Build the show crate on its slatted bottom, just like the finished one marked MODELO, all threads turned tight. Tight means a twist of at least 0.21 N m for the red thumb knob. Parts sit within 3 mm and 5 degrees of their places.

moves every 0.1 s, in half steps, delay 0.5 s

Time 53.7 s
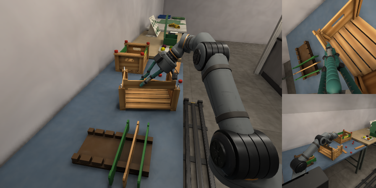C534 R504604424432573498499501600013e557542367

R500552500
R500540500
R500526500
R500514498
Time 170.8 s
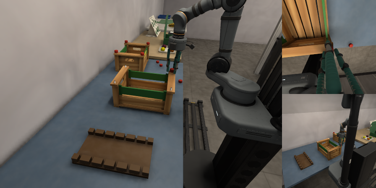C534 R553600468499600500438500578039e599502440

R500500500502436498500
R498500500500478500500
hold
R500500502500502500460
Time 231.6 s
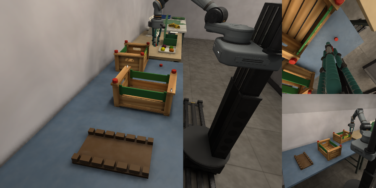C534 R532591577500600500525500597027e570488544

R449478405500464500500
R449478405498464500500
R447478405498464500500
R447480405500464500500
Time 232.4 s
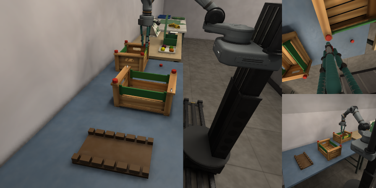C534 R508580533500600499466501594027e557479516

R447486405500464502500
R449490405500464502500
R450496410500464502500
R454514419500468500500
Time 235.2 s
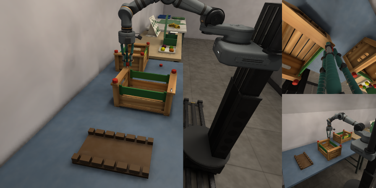C534 R480597483501600499401501515027e534500485

hold
R502504500
R502506500
R502508500
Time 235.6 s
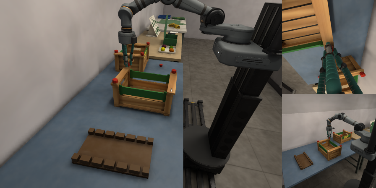C534 R480597483501600500405500468027e534500485

R502506500500508498500
R502506500498544500500
R500506500498584500500e503502505
R500506500498602500500
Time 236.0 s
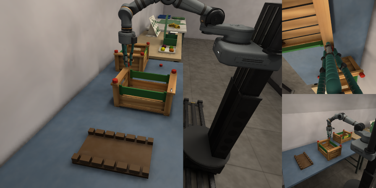C534 R480597483501600499406500467027e534500485

R500506500498604500500
R500506500498604500500
R500506500498604502500
R500506500498606502500
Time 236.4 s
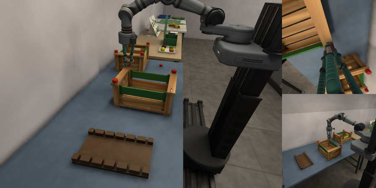C534 R480598483500600499400500499027e534501485

R500504500498606502500
R500504500498606502500
R500504500498606502500e503496503
R500504500499604504500
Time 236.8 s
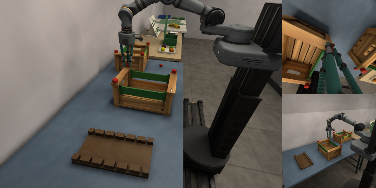C534 R480598483500600500429500570027e534500485

R500504500499604504500
R500504500499606504500
R500504500500606502500
R500504500500606502500
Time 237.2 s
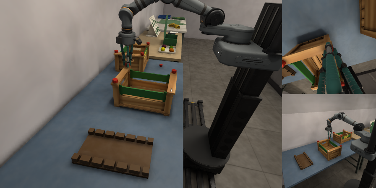C534 R480598483500600500500500600027e534499484

R500504500499606504500
R500504500501604504500
R500504500502606502500
R500504500502606502500e500502498
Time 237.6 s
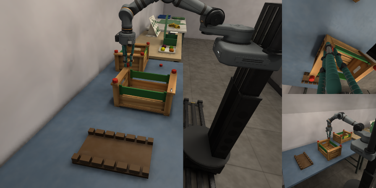C534 R480598483500600501571500570027e533498483

R500504502502606502500
R500504502502604502500
R500504500502604502500
R500504500502606502500
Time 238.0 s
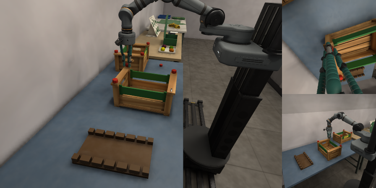C534 R480598483500600501600500499027e533498482

R502504500502604502500
R502504500502604500500
R502504500502598500512
R502504500500562500500
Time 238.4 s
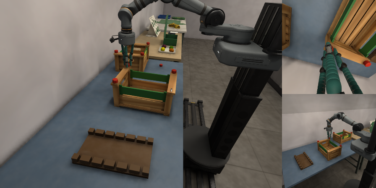C534 R480598483501600501569500428027e532498482

hold
hold
R498498500502500500500
hold
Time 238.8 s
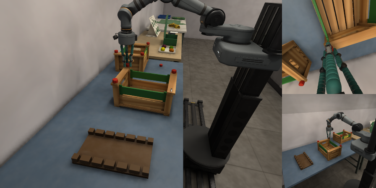C534 R480598483502600501508501400027e532498481

hold
hold
R500500500500454500500
R500500500500408500500
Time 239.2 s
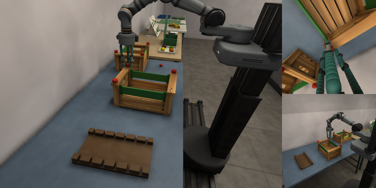C534 R481599483502600501490501401040e532498481

R500500500500392500500
R500500502500390500500
R500500500500390500500
R500500500500392500500
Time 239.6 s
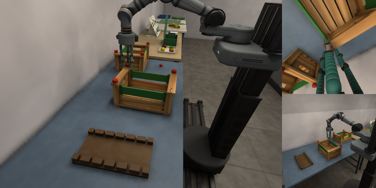C534 R481598483502600501494501400040e532498480

R500500500500390500500
R500500500500390500500
R500500500500392498500
R500500500500392498500
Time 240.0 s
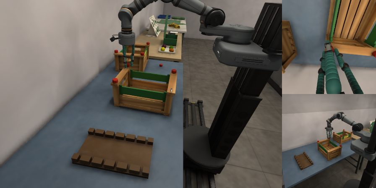C534 R481599483500600502576501435040e533498481

R498500500500392500500
R498500500500392500500
R500500500500392500500
R500500498500390500500
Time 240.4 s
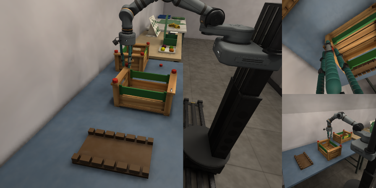C534 R481599483499600502600501503040e533497482

R502500500500390500500
R500500500500392498500
R500502502500392498500e502514509
R500502500500390500500
